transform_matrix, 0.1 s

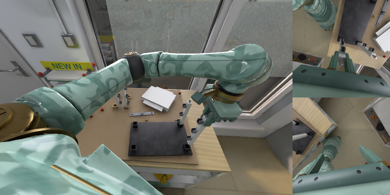R 324 -298 411, 0 0 -100, 0 -100 0, 110. L 398 -9 313, 0 0 -100, 82 58 0, 20. Base. Head 34 45. Camera 100 46 641, 58 40 -71, 57 -82 0
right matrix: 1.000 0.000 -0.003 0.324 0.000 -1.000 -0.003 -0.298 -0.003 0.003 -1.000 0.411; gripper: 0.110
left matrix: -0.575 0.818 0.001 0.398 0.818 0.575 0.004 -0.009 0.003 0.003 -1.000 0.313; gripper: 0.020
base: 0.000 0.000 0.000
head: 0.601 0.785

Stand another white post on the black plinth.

right matrix: 1.000 0.000 -0.003 0.324 0.000 -1.000 -0.003 -0.297 -0.003 0.003 -1.000 0.411
left matrix: -0.575 0.818 0.001 0.399 0.818 0.575 0.004 -0.009 0.003 0.004 -1.000 0.306; gripper: 0.000
